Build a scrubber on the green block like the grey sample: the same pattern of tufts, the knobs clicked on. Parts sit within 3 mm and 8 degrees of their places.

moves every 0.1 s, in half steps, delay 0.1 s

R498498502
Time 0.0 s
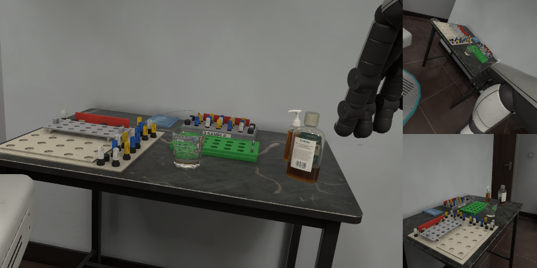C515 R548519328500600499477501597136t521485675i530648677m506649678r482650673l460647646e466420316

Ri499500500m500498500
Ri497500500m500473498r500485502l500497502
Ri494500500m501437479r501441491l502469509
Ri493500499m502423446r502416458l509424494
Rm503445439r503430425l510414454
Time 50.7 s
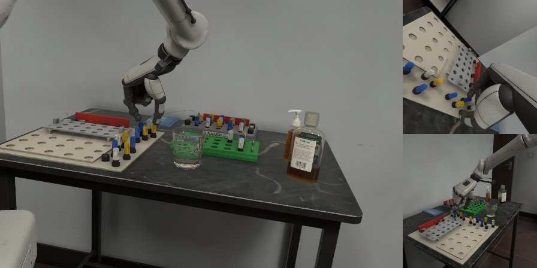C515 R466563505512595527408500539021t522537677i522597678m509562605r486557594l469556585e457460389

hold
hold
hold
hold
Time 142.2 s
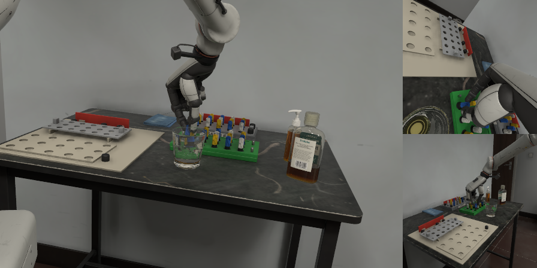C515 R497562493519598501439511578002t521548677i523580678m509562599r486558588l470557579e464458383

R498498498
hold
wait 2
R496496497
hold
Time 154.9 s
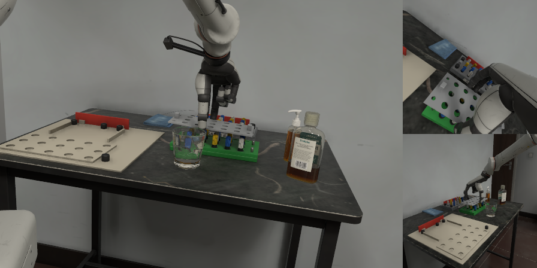C515 R510559500500600501517499598095t521508677i533624678m509625678r486560580l469560573e463456382

R509504495
hold
hold
hold
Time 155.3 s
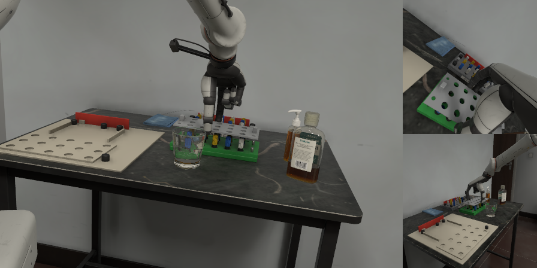C515 R512560500500600501517499598095t521508677i533624678m509625678r486560580l469560573e465457382

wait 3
R498496498
hold
hold
R498498498
R498502498498500498500
R496506499497498494500
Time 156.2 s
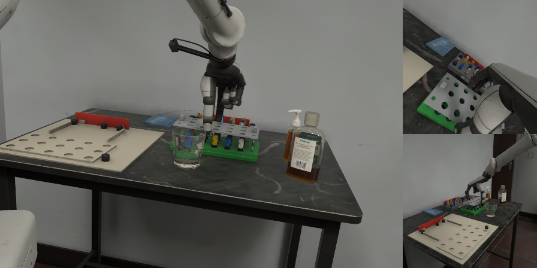C515 R512560500500600501518499598095t521508677i533624678m509625678r486560580l469560573e465457382

R496508499
R496508497499500496500
R498508498
R498508498
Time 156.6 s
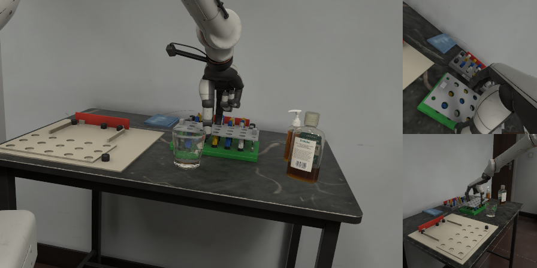C515 R512563500504600499517501599095t521508677i533624678m509625678r486560580l469560573e464457383

R500510498
R498510498
R498508498
R498508498
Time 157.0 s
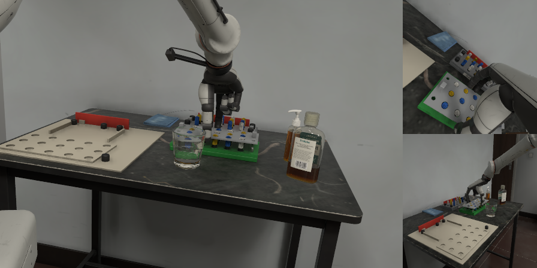C515 R512565500504600499517501599095t521508677i533624678m509625678r486560580l469560573e464458383

R498508498
R498508498
R498504498
hold
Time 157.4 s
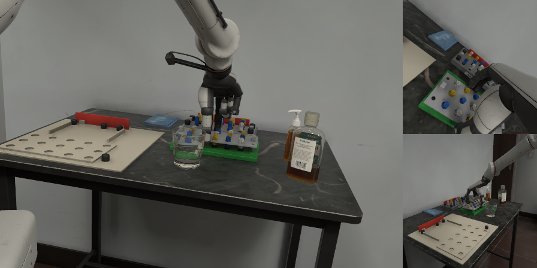C515 R512568500504600499517501599095t521508677i533624678m509625678r486560580l469560573e465459384

hold
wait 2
R500498498t500515499i500492500m499494500r499501499
R500500498
R498502498
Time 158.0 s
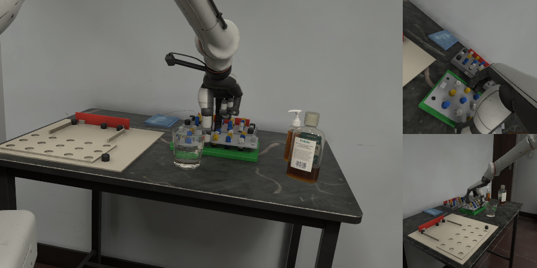C515 R512568500504600499517501599095t521508677i534624678m509625678r486561579l469560573e465459384

R498504498
R498508498
hold
hold
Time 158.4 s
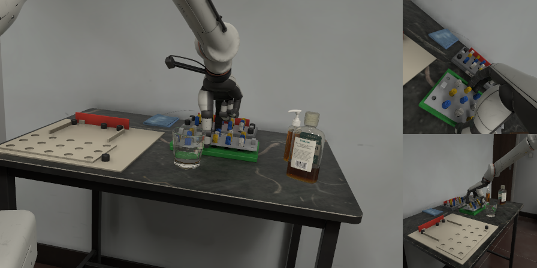C515 R512570500504600499517501599095t521508676i534624678m508625678r485561579l469560572e465460385

hold
R498498498t500510500i500494500m500496500
Rt500502500i500499500m500499500
Rt500499500i500501500m500501500
Rt500499500i500502500m500502500
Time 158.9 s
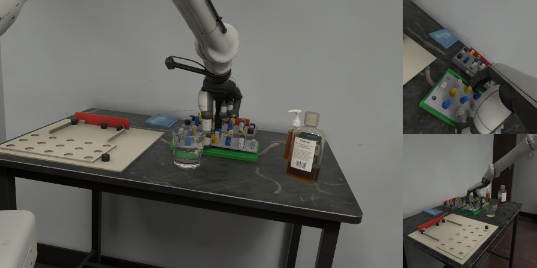C515 R512570500504600499517500599097t521507676i534625678m509625678r485561579l469560572e465460385

Rt500498500i500502500m500502500
Rt500497500i500503500m500503500r500499501l500499501
Rt500495500i500505500m500504500r500498506l501497504
Rm500504500r500498505l502496506
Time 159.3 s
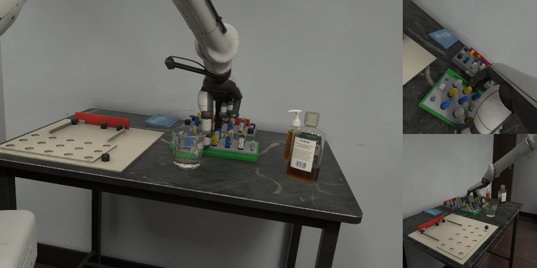C515 R512570500504600499517500599101t521505676i534627678m509627678r485561579l468559573e465460385

Rr500498509l501499506
Rl500499503
R498494498r500500505l500500502
R498482498r500500503l501500502
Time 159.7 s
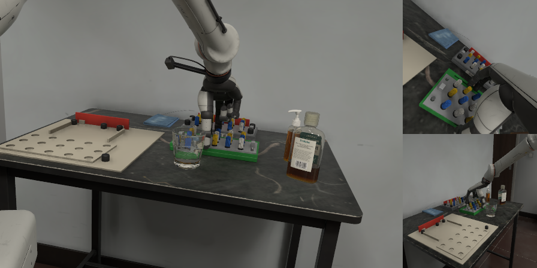C515 R512570499504600499517501599108t521502676i534631678m509631678r486558590l469556580e465460385

R498468500r500500503l501500502
R500454500l501500502
R500448498r500499502l500500503
R498450498
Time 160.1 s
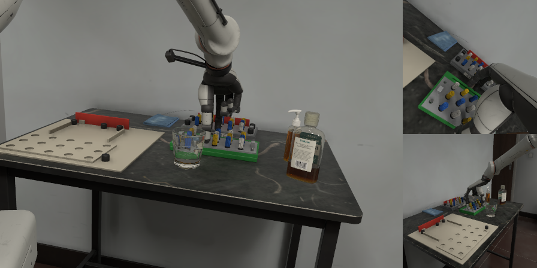C515 R512564500504600499517500599108t521501676i534631678m509631678r486558593l469556582e464458383

R498462498500500502500l501500502
R498480500
hold
hold
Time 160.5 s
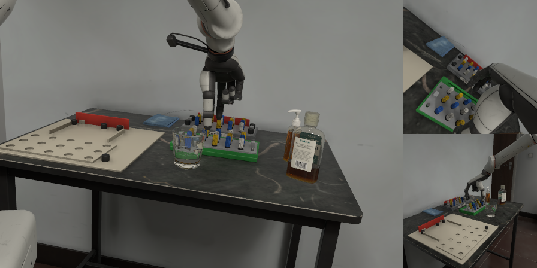C515 R512557500503600499517501599109t521501676i534631678m509631678r486557594l470556584e464456382

hold
hold
Rt500498501i497504501m499488498
Rt500492500i493510500m498456481
Rt501487500i491510500m499439455
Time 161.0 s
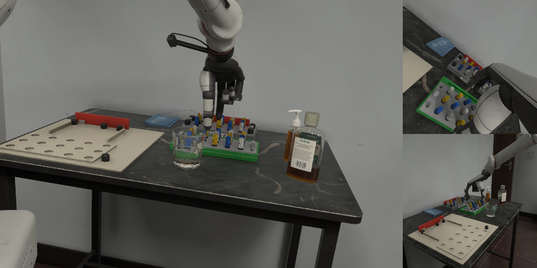C515 R512557500503600499517501599109t521501677i533633678m508629678r486557594l470556584e464456382

Rt501486498i491510498m501449438
Ri494507498
hold
Rm501498491
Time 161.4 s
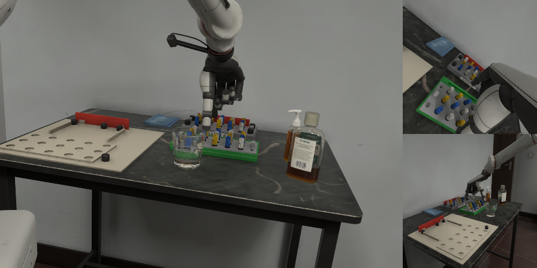C515 R512557500503600499517501599098t522485675i522647677m508562613r486557594l470556584e464456382

Rm500500493
Rm500500495
R492496499t500511502i500489502
R479496503500496498500t500517502i500483502
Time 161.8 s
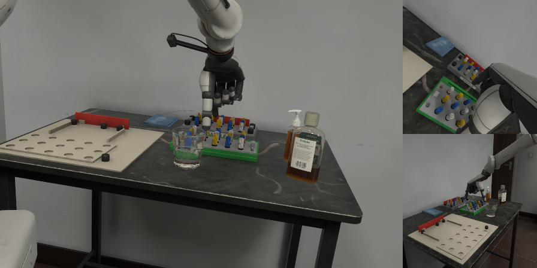C515 R512557500503600499517501599099t522485675i521648676m508562606r486557594l470556584e463456382

R465498507503490496500t500516501i500485501
R454498510503486496500t500511500i500489500
R446496513503484496500t500510500i500489500
R437496516503480496500t500513500i500489500
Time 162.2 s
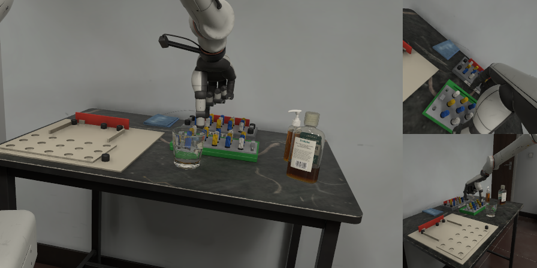C515 R506557502505600500511500599071t522503677i521629678m508562606r486557594l470556584e461455382

R431498515503478496500t500512500i500489500
R425498516503476496500t500510500i500489500
R423498518503474494500t500509500i500489500
R421498519503474494500t500509500i500488500
